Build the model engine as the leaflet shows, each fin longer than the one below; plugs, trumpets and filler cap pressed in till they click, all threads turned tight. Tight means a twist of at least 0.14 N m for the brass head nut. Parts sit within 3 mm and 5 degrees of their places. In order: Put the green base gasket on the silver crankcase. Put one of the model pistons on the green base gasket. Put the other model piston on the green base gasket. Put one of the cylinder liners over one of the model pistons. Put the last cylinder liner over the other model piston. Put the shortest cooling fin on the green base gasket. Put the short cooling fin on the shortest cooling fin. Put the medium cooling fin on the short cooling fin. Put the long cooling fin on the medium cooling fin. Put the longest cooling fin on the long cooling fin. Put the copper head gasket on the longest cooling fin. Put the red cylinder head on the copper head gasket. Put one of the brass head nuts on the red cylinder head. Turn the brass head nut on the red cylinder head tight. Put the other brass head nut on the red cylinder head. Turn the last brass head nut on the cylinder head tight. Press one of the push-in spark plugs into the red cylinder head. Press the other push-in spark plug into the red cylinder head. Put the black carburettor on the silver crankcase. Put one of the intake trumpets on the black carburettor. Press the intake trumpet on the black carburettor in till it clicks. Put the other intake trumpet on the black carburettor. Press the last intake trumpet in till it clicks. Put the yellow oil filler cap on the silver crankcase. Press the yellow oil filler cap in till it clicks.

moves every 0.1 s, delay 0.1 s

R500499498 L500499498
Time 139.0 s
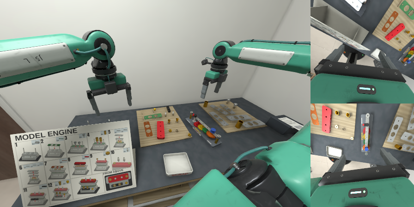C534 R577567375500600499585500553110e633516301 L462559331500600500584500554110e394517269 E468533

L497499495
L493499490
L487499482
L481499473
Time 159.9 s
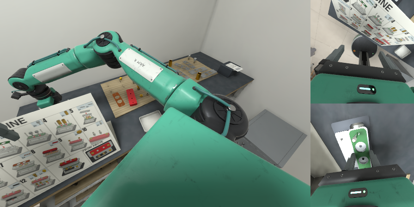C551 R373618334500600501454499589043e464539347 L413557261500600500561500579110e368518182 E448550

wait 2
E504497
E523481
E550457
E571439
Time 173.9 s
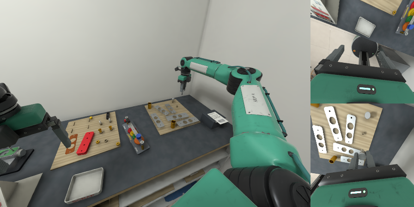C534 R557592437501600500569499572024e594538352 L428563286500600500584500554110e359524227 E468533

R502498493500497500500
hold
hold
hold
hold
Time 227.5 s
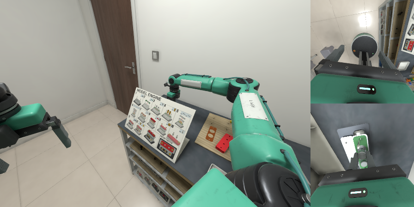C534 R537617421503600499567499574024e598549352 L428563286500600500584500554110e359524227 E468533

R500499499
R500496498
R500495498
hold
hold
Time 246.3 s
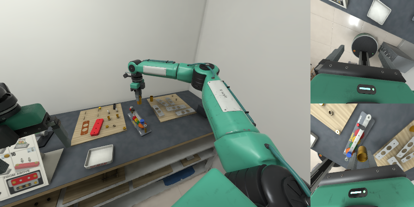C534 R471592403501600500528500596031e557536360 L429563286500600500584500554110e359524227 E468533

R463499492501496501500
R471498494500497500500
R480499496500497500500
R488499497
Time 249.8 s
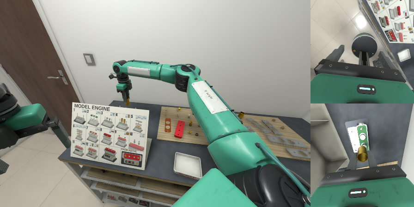C534 R453592400501600500521500598031e537537359 L429563285500600500584500554110e359524227 E468533

hold
hold
hold
R505501500
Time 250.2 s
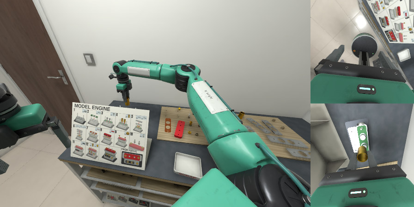C534 R453592400501600500521500598031e537537359 L429563285500600500584500554110e359524227 E468533

R508505501500501500500
R508514501
R505521500
R502524499
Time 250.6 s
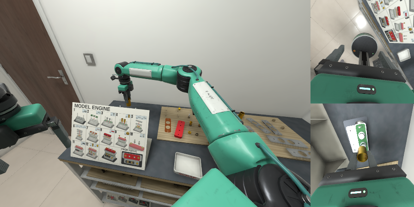C534 R455595401501600500522500598031e540539360 L429563285500600500584500554110e359524227 E468533

R500522499
R500515499
R501510499e497504500
hold
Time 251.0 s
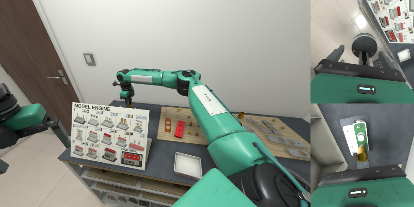C534 R456604401501600500522500598031e540543361 L429563285500600500584500554110e359524227 E468533

hold
hold
R500499499
hold
hold
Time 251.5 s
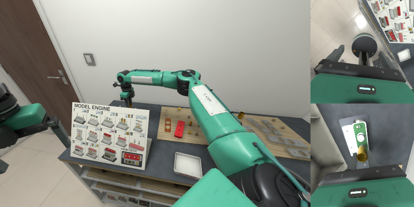C534 R456606401501600500522500598031e540543361 L429563285500600500584500554110e359524227 E468533

hold
R500499498
hold
hold
R500498499
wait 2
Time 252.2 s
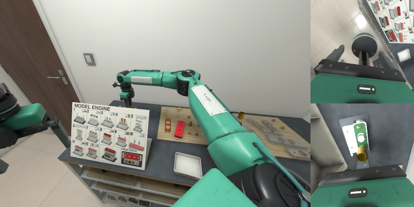C534 R455606401501600500522500598031e540543361 L429563285500600500584500554110e359524227 E468533

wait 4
R505501499
R509504498
R508507498
R504508499501500499500
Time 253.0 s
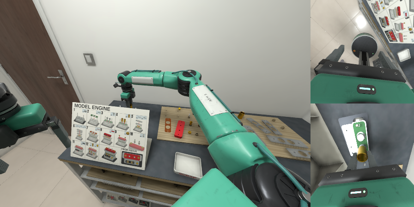C534 R457607401501600500522500598031e542544361 L429563285500600500584500554110e359524227 E468533

R502508500503500499500
R501509499504500499500
R501509499505500499500
R500509499505500499500
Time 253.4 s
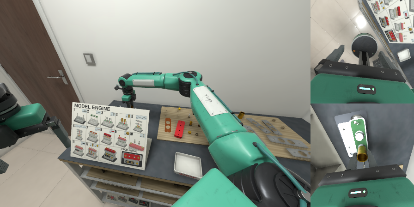C534 R458612401502600504522496598031e543545361 L429563285500600500584500554110e359524227 E468533

R501509499
R501509500
hold
R500501498501500500500
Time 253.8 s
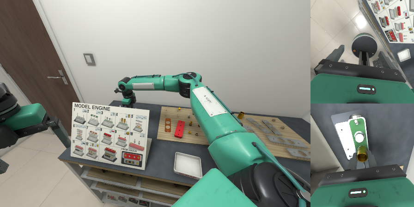C534 R458616401503600508522492597031e543546362 L429563286500600500584500554110e359524227 E468533

R500500497
R500500496
R500500496499500500500
hold
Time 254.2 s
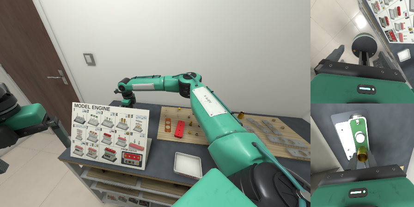C534 R458616400503600509522491597031e543546362 L429563286500600500584500554110e359524227 E468533

R500499497497500501500
R501500499495500501500
R501501500494500501500
R501501501495500501500e494504500
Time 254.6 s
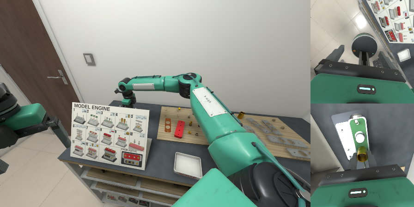C534 R458617400502600505522495597031e543547362 L429563285500600500584500554110e359524227 E468533

R501500500
hold
hold
hold
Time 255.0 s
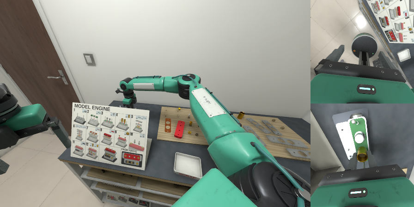C534 R458618401501600501522499598031e542548362 L429563285500600500584500554110e359524227 E468533

R500500499500500500513
hold
R501499499
hold
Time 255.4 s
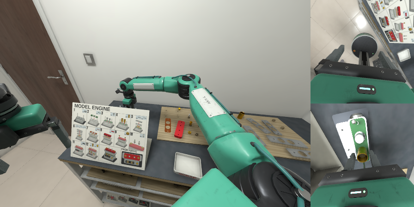C534 R458618401501600501522499598044e542548362 L429563285500600500584500554110e359524227 E468533

R501495499
R500488499
R500477499
R500466499
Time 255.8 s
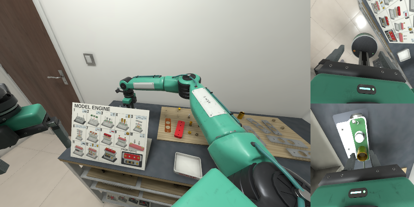C534 R458616401501600501522499598044e543547362 L429563285500600500584500554110e359524227 E468533

R511464499500502500504e506483498
R530471499500506500500e525484499
R547481501500510500500e542490499
R558492501499512500500e550497498
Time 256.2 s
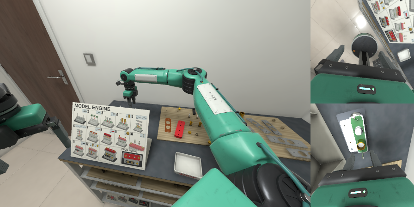C534 R464602401501600501526499597048e549540361 L429563285500600500584499554110e360524227 E468533

R562498501499513500500e553501496
R563500501500513500500e553503493
R563499501500513500500e552504490
R563500500499513499500e550506487
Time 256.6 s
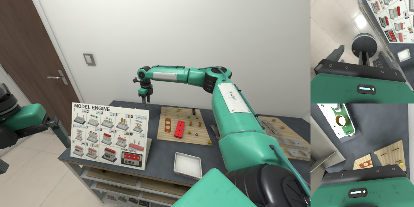C534 R490600402501600501544499590048e573539359 L429563285500600500584500554110e359524227 E468533

R562499500499513500500e547507485
R562499501500513500500e546508482
R562499501500513499500e542509481
R562499500500513499500e540509479
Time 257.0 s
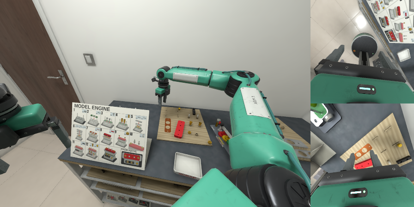C534 R518600403500600500561500579048e597542351 L428563286500600500584500554110e359524227 E468533

R562499500500513500500
R562499501500514500500
R562499501500514500500
R562499501500513499500
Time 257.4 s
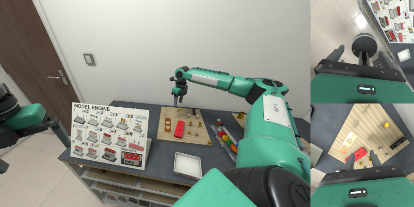C534 R545600404500600500576500565048e615548340 L428563286500600500584500554110e359524227 E468533

R561499500500513499500
R561499500500513500500
R561499501500513500500
R561499501500513499500
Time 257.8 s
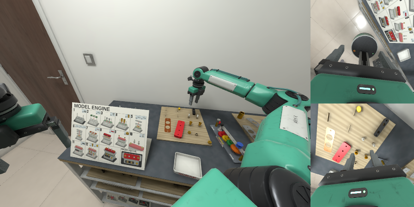C534 R573600404500600500588500548048e628555329 L428563286500600500584500554110e359524227 E468533

R561499501500513499500
R562498501500513500500
R562499501500513500500
R562499500500513499500
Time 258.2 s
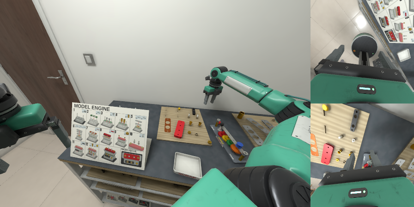C534 R597600405500600500595500532048e635561320 L428563286500600500584500554110e358524227 E468533

R562499500500515499500
R562499501501519499500e502506494
R561500502501520499500e500504499
R561501502500520499500
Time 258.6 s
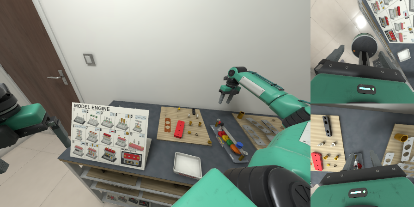C534 R625600406500600499600500509048e638564315 L428563286500600500584500554110e358524227 E468533

R561502501500515499500
R561505501501508499500
R556511502501505499500
R546520502501505499500
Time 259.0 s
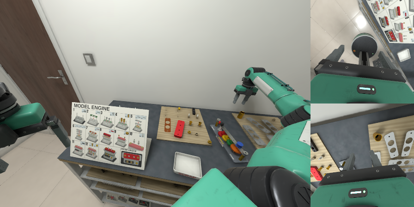C534 R656602407500600499599500483048e637562317 L428562286500600500584500554110e358524227 E468533

R533526501501504499500
R519527500500502499500
R507522500
R502515500501500499500
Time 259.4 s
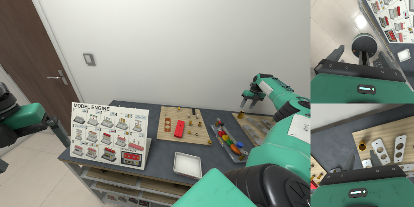C534 R671613407499600499597500477048e633560322 L428562286500600500584500554110e358524227 E468533

R500508499
hold
hold
hold
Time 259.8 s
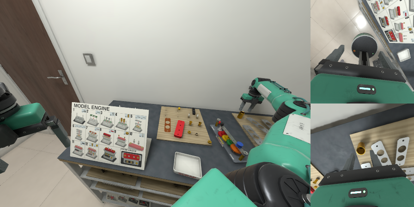C534 R672618408500600500597500477048e633561322 L428562286500600500584500554110e358524227 E468533

hold
R499498499
R498497499
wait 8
R499503499
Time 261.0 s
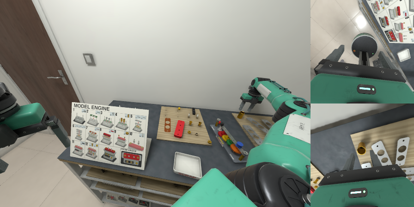C534 R672618408500600500597500478048e633561322 L428562286500600500584500554110e358524227 E468533

R498509500500500499500
R498511500
R499511499
R499510498
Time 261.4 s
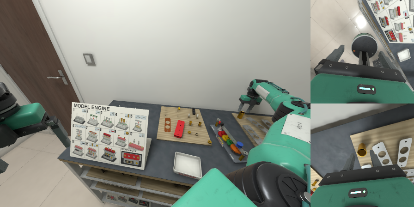C534 R671622408501600500597499478048e633561323 L428562286500600500584500554110e358524227 E468533

R499510498
R499509499
R499506499
R499503498
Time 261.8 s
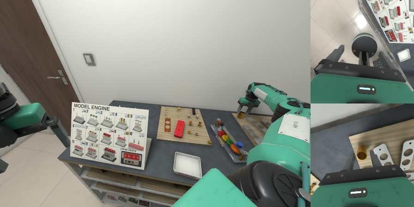C534 R671626408501600500597499478048e632561323 L428562286500600500584500554110e358524227 E468533

R500500498
R500498498
R499498499500500500460
R499498498500500500460
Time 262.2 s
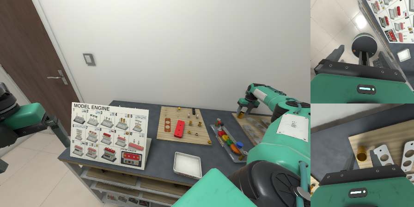C534 R671628408501600500597499478048e632562324 L428562286500600500584500554110e358524227 E468533

R499498498500500500460
R500498498500500500490
R500498499500500500490
R499498499500500500490
